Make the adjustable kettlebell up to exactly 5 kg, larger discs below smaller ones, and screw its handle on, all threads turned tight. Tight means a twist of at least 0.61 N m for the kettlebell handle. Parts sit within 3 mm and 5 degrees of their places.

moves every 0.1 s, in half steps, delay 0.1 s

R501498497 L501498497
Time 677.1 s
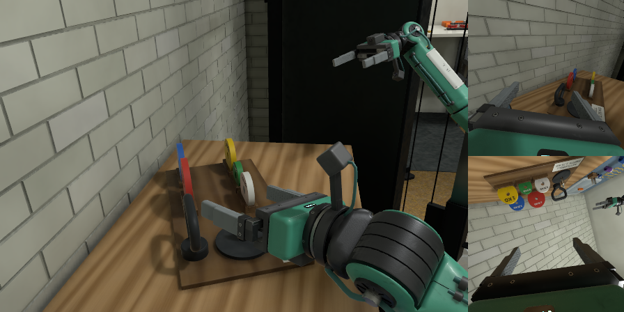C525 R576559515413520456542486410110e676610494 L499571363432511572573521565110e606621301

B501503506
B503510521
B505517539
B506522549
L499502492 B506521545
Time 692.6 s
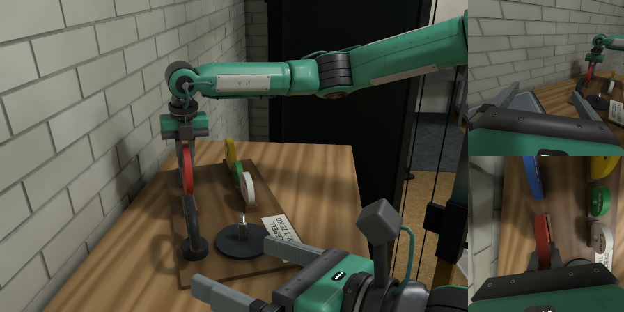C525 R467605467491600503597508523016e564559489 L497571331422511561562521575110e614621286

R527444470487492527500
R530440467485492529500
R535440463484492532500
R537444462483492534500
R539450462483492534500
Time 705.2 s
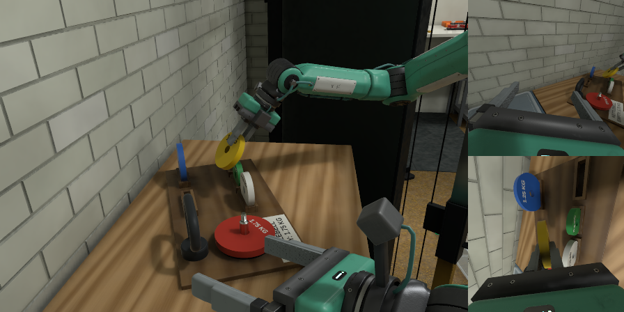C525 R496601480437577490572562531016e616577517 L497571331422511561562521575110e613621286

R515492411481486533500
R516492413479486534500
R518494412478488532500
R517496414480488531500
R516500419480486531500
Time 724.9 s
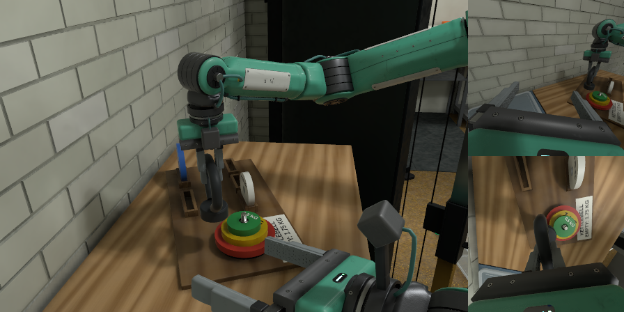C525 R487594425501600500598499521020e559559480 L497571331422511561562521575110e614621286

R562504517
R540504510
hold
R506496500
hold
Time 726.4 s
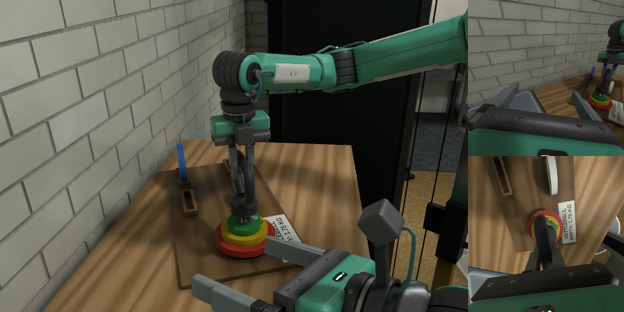C525 R501596429501600500598499521020e566557492 L497571331422511561562521575110e614621286

R501506497
R502504499
R502504499
R503502501
hold
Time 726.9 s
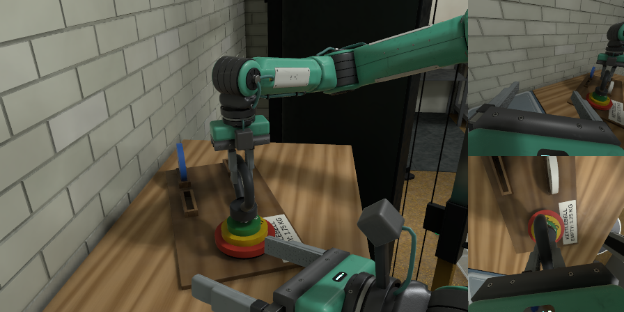C525 R500598428501600500598499521020e566558492 L497571331422511561562521575110e614621286

hold
hold
R502500499
R501504497
R501506497
R502504499
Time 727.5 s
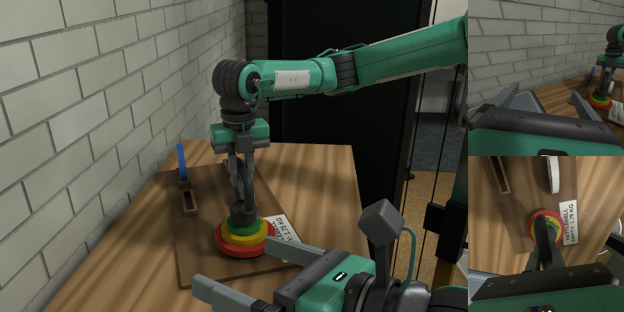C525 R500600428501600500598499521020e566559492 L497571331422511561562521575110e614621286

R502502499500504500500
R503498501500514500500
R502496499502550499500
R501496497502588499500
R501496497500606500500e498504494
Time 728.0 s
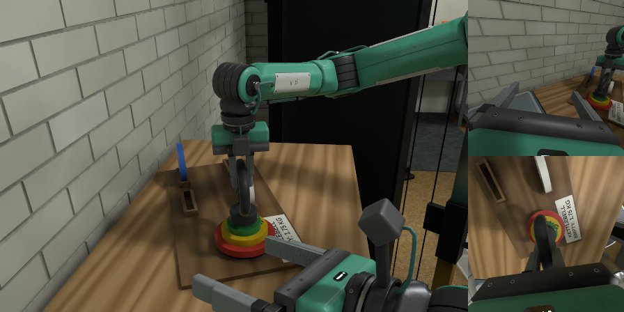C525 R501601428501600500600499496021e566560491 L497571331422511561562521575110e614621286

R499496498500610500500
R499496498502612499500e500506494
R497500499502606499521e496492500
R497500499502568499500
hold
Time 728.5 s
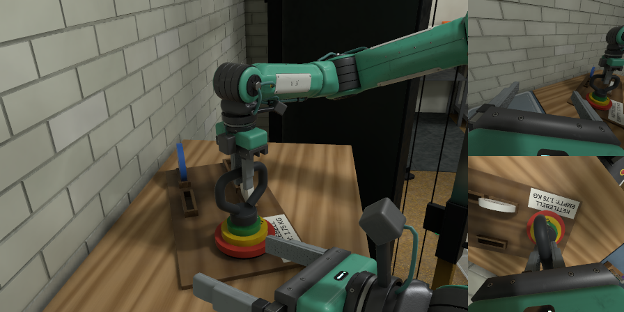C525 R500601428501600500552499415040e566561491 L498571331422511561562521575110e613621286

R502500499500504500500
hold
hold
hold
R503480501
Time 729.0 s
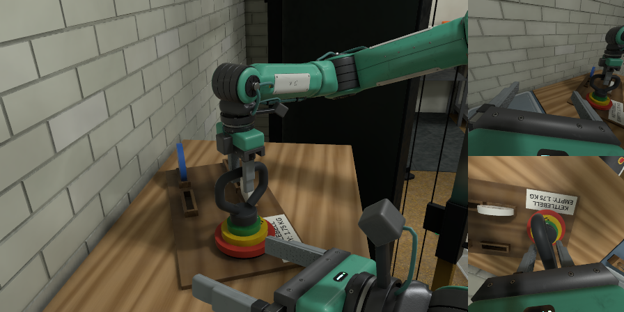C525 R500601428501600500551499414041e566561491 L497571331422511561562521575110e613621286

R502458499e491472504
R509436496500496500500e485446510
R519428488500492500500e485428516
R530450472500484500500e486440509
R535484457500476500460e486474492
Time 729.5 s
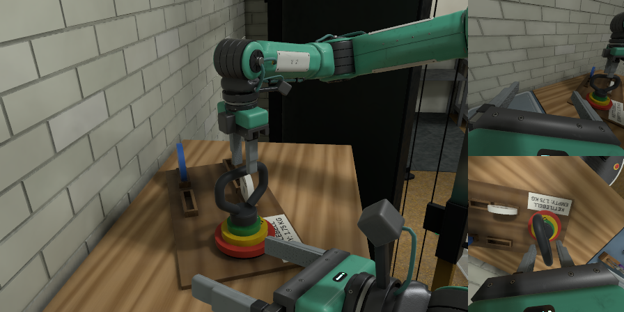C525 R502588426501600500554499416041e564551493 L497571331422511561562521575110e614621286

R523526455500472500460e488508481
R501546463500470500460
R476542477499470498479
R456522491499472498500
R440508512498472501500
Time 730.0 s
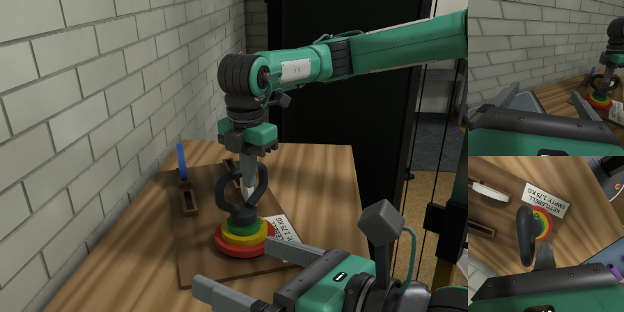C525 R502595417502600500574499433000e560550489 L497571331422511561562521575110e613621286

R435500538499472503500
R451498568500470500500
R473498592500470500500
R517498596501472502500
R560498580501472502500
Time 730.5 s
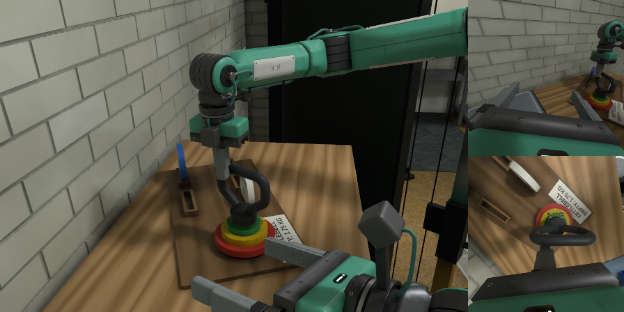C525 R491596431502600500589498455000e560547489 L497571331422511561562521576110e614621286

R592498540500472500500
R599498495499470498500
R581500448499470498500
R548500418499470498500
R503500407499472498500
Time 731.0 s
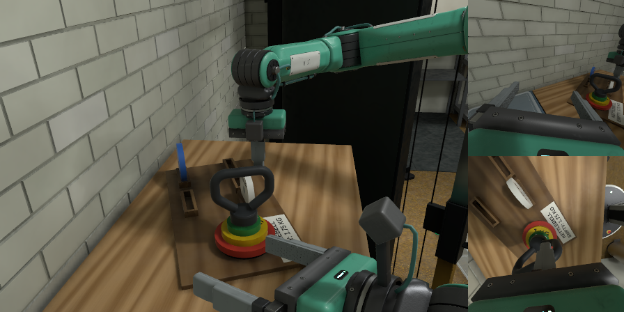C525 R511596432501600500598499481000e571547503 L498570331422511561562521575110e614621286

R460500412500472500500
R425498443500470500500
R408498484500470500500
R414496533498472501500
R437498571498472501500
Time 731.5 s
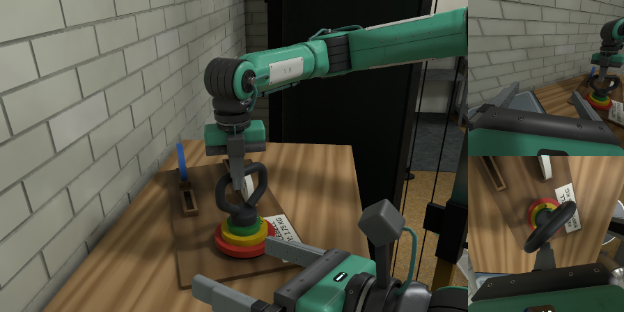C525 R496596419503600501600497507000e558546487 L497571331422511561562521576110e613621286

R479498596499472503500
R521498599501472502500
R565498574501470502500
R591498536500470500500
R596500489500472500500
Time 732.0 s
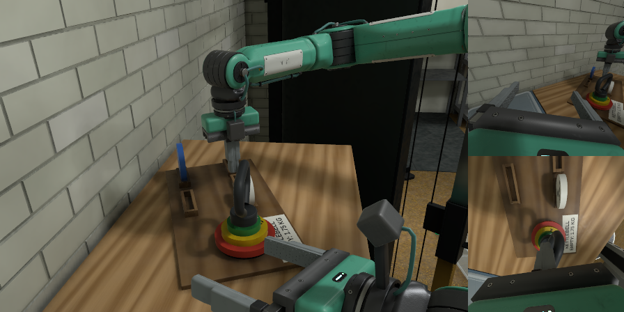C525 R499596439502600500594498534000e565544498 L497571331422511561562521575110e614621286

R578500447499472498500
R539500417499470498500
R498500405499470498500
R455498416500472500500
R424498446500472500500
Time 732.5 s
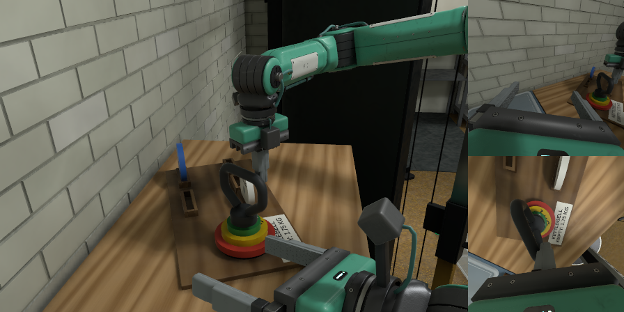C525 R509597423503600501582497557000e565545497 L497571331422511561562521575110e613621286

R409498492500470500500
R413498535498470501500
R444498577498472501500
R481498597501472502500
R530498591501472502500
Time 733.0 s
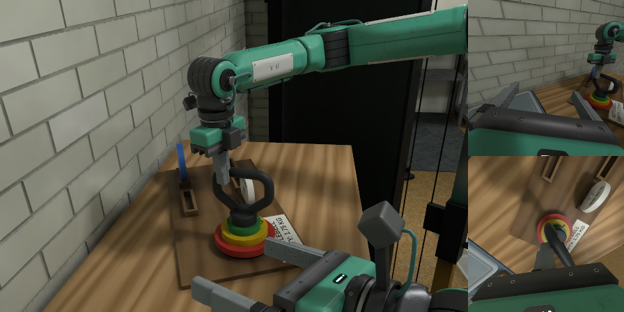C525 R490597428503600501564497577000e558543488 L497571330422511561562521576110e613621286

R568498571500472500500
R582498535500472500500
R576498503500472500540
R556500485500476500500
R537500479499482498500
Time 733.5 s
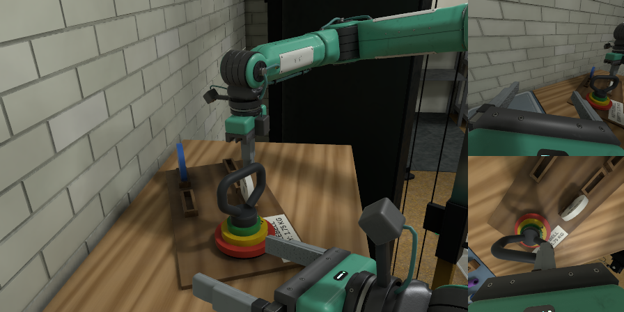C525 R506597439502600501542498591000e570542503 L498571331422511561562521575110e614621286

R520500486
hold
hold
hold
hold
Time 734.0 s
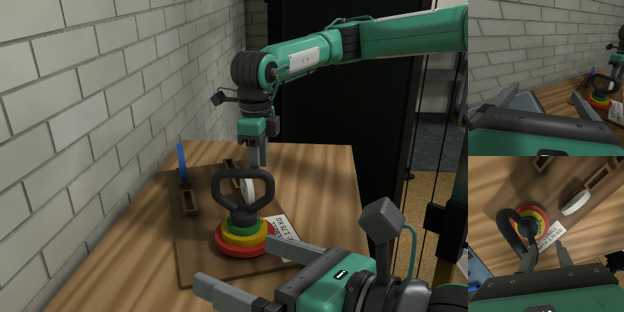C525 R510597437503600501536498593040e571542504 L498570331422511561562521575110e613621286

hold
hold
R500480500
R497460499501500502500
R489446489499492503500
R479448474498484501508
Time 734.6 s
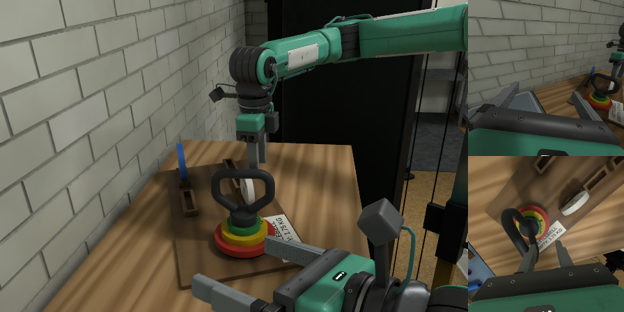C525 R509593437502600501536498593040e570541504 L497571331422511561562521575110e613621286

R463470459498480501500
R451504450499478503500
R465540464499478503500
R485564484498480501500
R499562498498488501500
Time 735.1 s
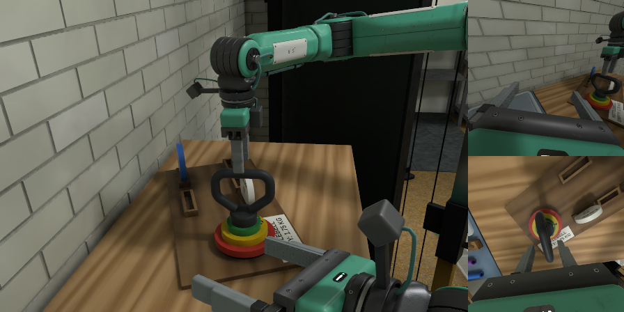C525 R500591427501600500519500598048e562539495 L497571331422511561562521576110e613621286

R503548501
R503524501501500502500
R502508499
hold
R502498499500500500460
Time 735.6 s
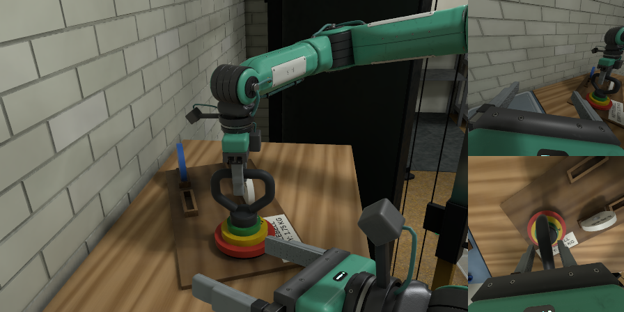C525 R499601427501600500514500599048e563544494 L497571331422511561562521575110e614621286

R503498501500500500460
R503498501500500500460
R504498499500500500475
hold
hold
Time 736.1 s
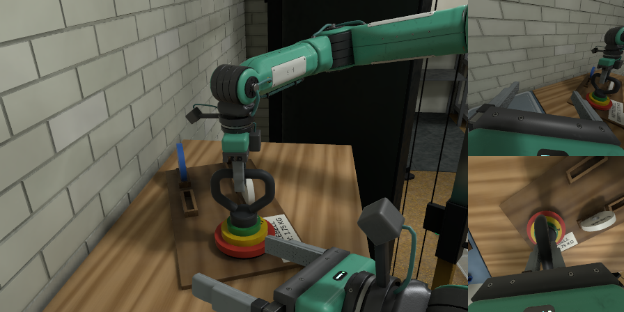C525 R499601428501600500514500599020e563544495 L497571331422511561562521575110e613621286

R503498497500506500500
R503498497500538500500
R502498495500576500500
R502498495500594500500
R502498493500598500500
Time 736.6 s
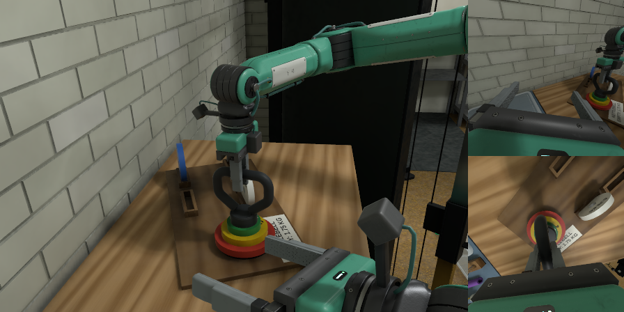C525 R499601428501600500548499588020e563545495 L497571331422511561562521575110e614621286

R502498493500598500500
R501498491500598500500
R499498492500598500500
R498498490500598500500
R496498491500598500500
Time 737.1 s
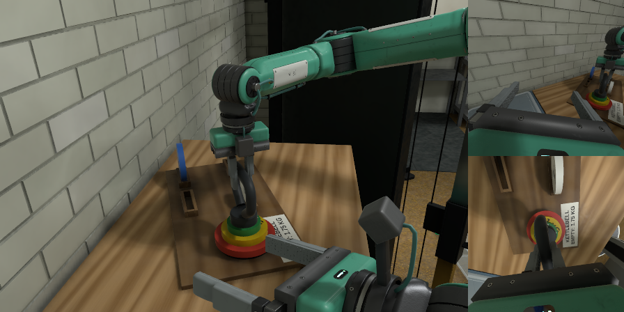C525 R500602429501600500598499518020e564548495 L498570331422511561562521575110e613621286

R496498489501596502500
R495498491501584502500
R494498496500566500500
R495498498500540500500
R495498498500520500500
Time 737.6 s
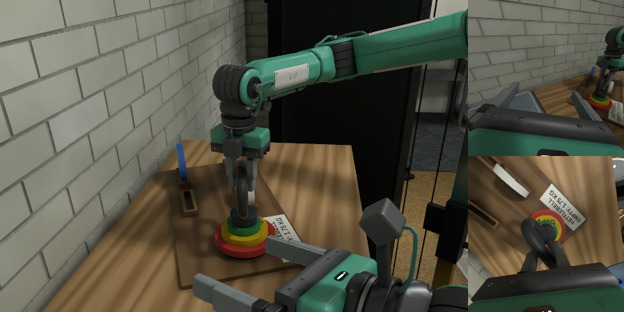C525 R500602427501600500588499453032e564551494 L498570331422511561562521575110e613621286

hold
hold
R494496500500508500527
hold
R497498499
hold
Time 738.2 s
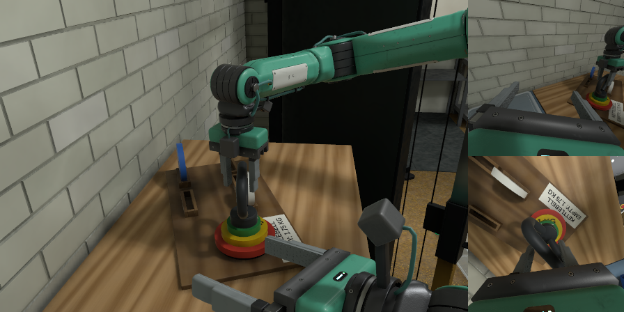C525 R499601427501600500586499449060e564551493 L497571331422511561562521576110e613621286

R504490500
R503478501
R504456500499502503500
R507430502500500504500
R518422502501500513500
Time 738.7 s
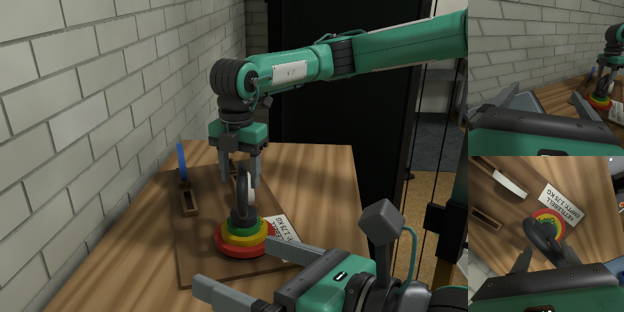C525 R499597427501600500585499448060e564549494 L497571331422511561562521575110e613621286

R535434502498500524500
R544452503497500531500
R545466504498500533500e540506543
R537478503497500527500e534508534
R526486501498500518500
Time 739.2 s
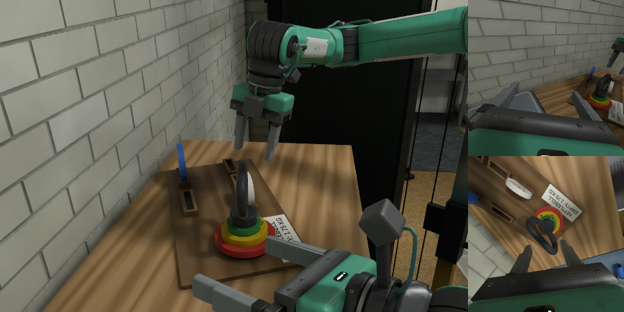C525 R509581428476597499583519448060e572545505 L498571331422511561562521575110e613621286

R515490499500500511500
R506496500
hold
hold
hold
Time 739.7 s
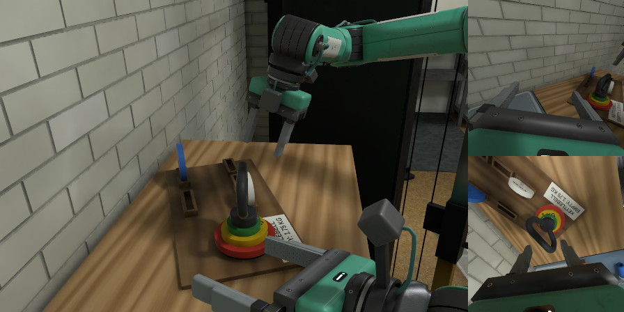C525 R511580428470595498581525448060e574545507 L497571331422511561562521575110e613621286

hold
hold
hold
hold
hold
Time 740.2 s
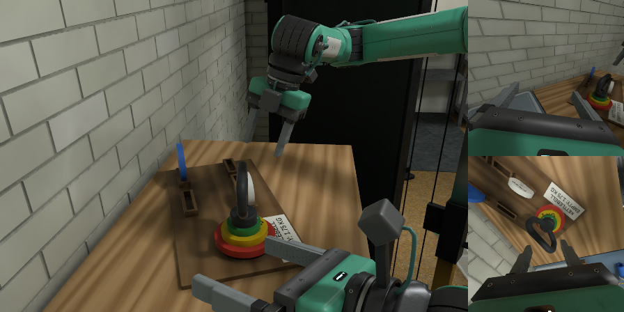C525 R511580428470595498581525448060e574545507 L497571331422511561562521575110e613621286

hold
hold
hold
hold
hold
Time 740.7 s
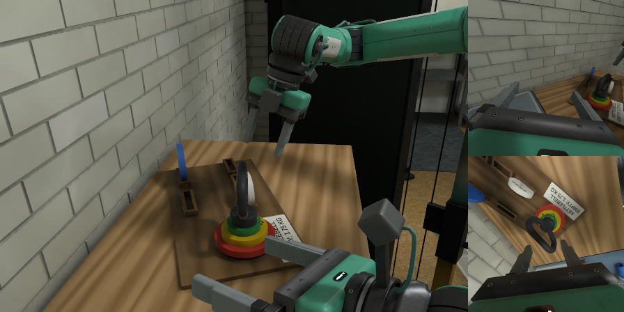C525 R511580428470595498581525448060e574545507 L497571331422511561562521575110e613621286

done
